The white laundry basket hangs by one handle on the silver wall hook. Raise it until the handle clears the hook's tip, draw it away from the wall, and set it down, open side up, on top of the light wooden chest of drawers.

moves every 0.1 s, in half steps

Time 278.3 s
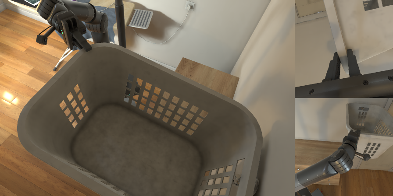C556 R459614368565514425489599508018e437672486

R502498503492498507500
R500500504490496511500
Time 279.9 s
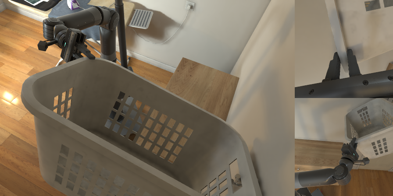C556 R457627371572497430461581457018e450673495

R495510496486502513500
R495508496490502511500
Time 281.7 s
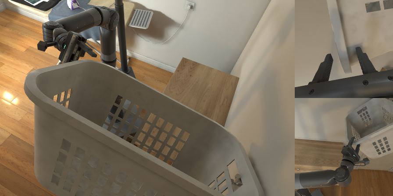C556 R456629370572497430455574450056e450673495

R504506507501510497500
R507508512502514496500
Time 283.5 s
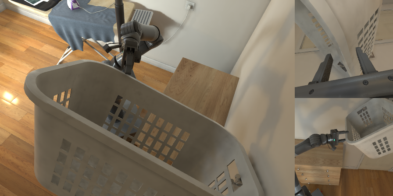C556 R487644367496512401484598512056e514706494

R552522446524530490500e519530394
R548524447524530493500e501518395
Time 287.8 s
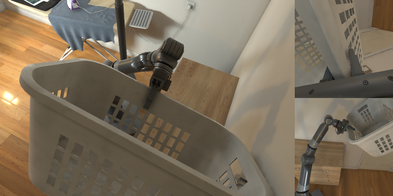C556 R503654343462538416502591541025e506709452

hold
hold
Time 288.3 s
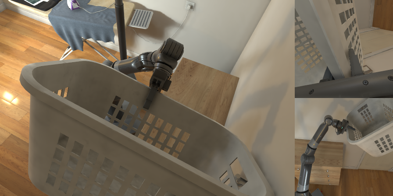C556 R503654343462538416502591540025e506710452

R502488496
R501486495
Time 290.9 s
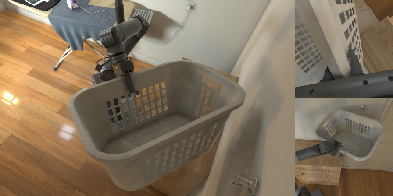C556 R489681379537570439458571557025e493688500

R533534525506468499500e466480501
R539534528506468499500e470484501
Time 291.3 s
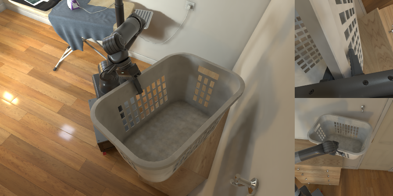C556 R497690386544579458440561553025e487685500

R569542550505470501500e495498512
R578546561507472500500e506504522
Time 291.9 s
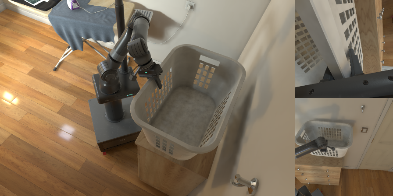C556 R519704405543588478423548542025e492689511

R565546580501492497500e522528557
R561548573498494497500e519530556
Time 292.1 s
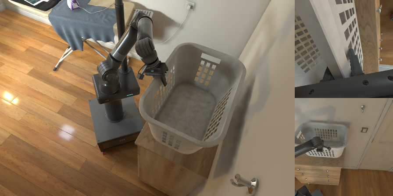C556 R526710413541589481421545541025e495693518

R552552562497496495500e516530551
R543556549e514526543
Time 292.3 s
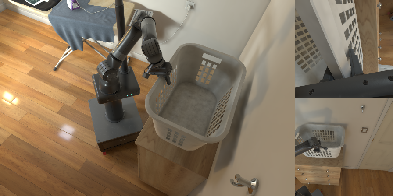C556 R532718421540590482419544539025e498697524

R532558535498498492500e511520531
R523556524e509516520
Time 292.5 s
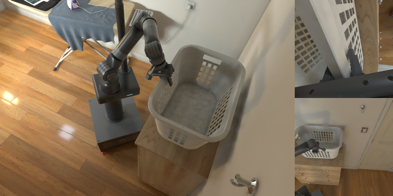C556 R535725424539590483418543539025e499700529

R514552513e507512512
R509544507e504508507
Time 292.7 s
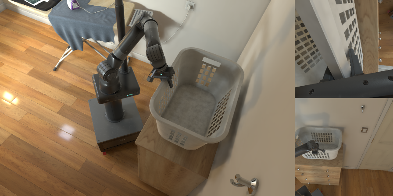C556 R537731425539590483418543539025e501702531

R505536504e503502501
R502526503e501500497
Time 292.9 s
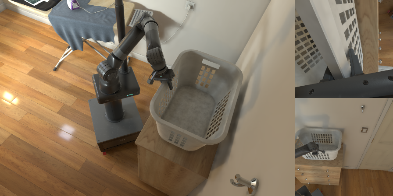C556 R537735425539591483418542539025e502704532

R501516502e500496496
R501510502e499496494
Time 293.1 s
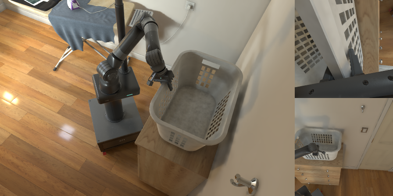C556 R537737425541590484419544539025e501704533

R501504502498502492500e500496493
Re502498492
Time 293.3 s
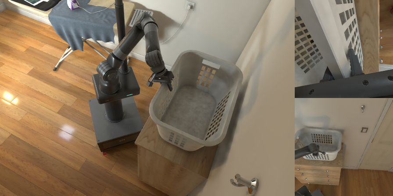C556 R537738426541590485420543541025e501704532

Re501498495
Re500498496
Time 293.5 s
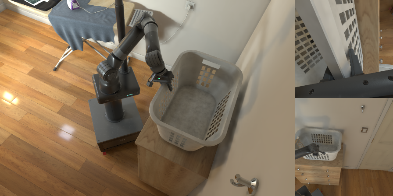C556 R537738426541590485420543540025e502704532

Re500498496
Re500498496
R502500499503500494535e500498496
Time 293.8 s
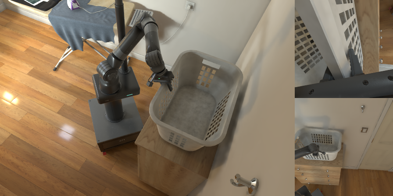C556 R537738426541590485420543540025e502704532

hold
hold
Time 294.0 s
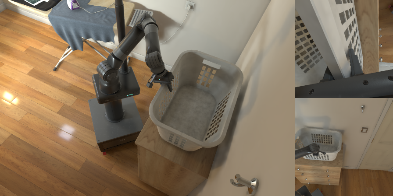C556 R537738425541590487420543542025e502704531

hold
hold
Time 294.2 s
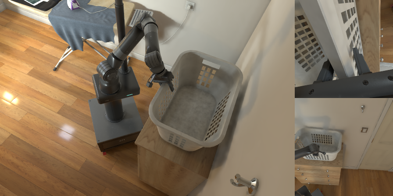C556 R537738426543589486420545541047e502703531

hold
hold
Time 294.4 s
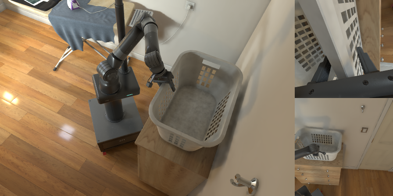C556 R537738426544589486421545541060e502703532

hold
R500498500
R496492500
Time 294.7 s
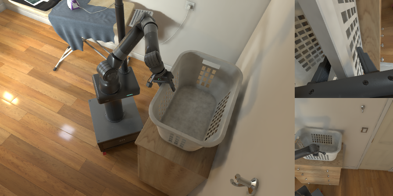C556 R537738426544589486421545541060e502703532

R492484502
R486472504
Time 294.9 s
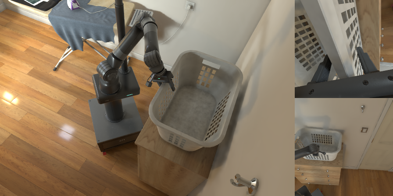C556 R537736426544589486421545541060e501703532

R481460507
R475446508e486488499
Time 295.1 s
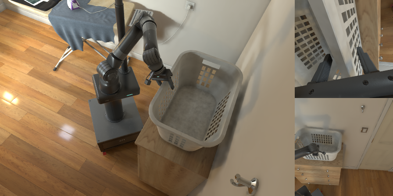C556 R535732426544589486421545541060e499701532

R471434510e484486496
R467424510e480482493
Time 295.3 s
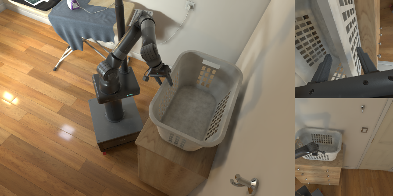C556 R532725427544589486421545541060e498700532

R467420510e476478491
R470426508e478480490
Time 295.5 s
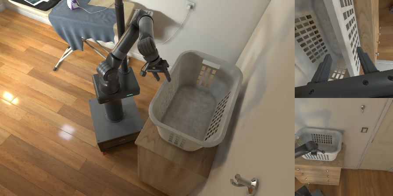C556 R528717428544589486421545541060e495698531

R476436507e482482490
R480450505e485484490
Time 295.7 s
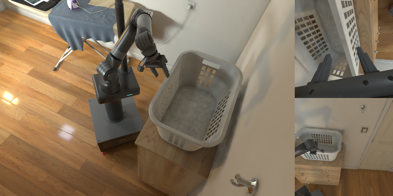C556 R526710429544589486421545541060e493696530

R484460505e488488491
R490472503
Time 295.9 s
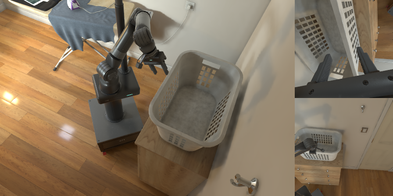C556 R524706430544589486421545541060e492695529

R494482501
hold
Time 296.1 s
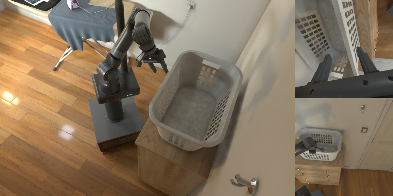C556 R523704430544589486421545541060e491694529

hold
hold
hold
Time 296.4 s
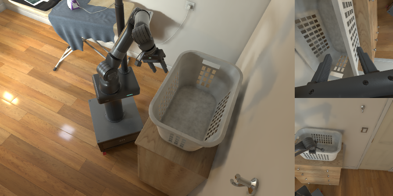C556 R523704430544589486421545541060e491694529

hold
R499502503
R499504503
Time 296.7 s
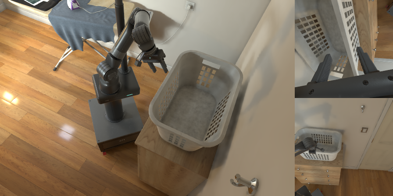C556 R523704430544589486421545541060e491694529

hold
hold
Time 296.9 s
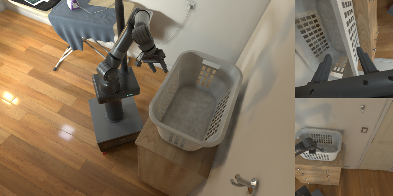C556 R523704430544589486421545541060e491694529

hold
hold
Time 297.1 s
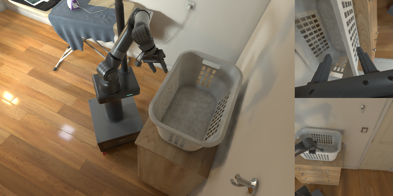C556 R523704430544589486421545541060e491694529

hold
hold
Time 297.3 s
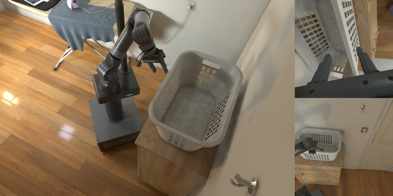C556 R523704430544589486421545541060e491694529

hold
hold
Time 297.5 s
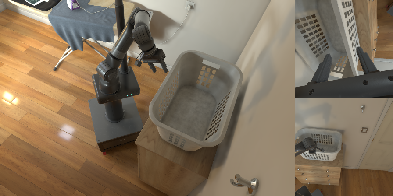C556 R523704430544589486421545541060e491694529

done
